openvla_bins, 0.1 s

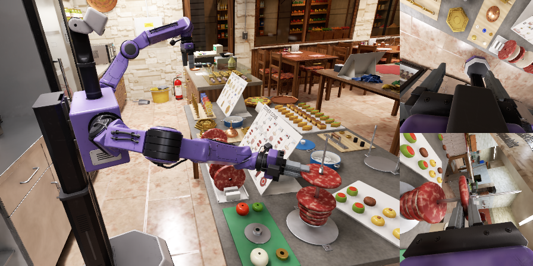R 342 127 799, 93 19 -31, 3 -89 -45, 14. L -68 -398 1431, 6 91 42, 39 37 -85, 94. Base. Camera 693, -6 -91 -42

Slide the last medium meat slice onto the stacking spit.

129 138 132 128 128 128 0 128 128 128 128 128 128 255 128 128 128
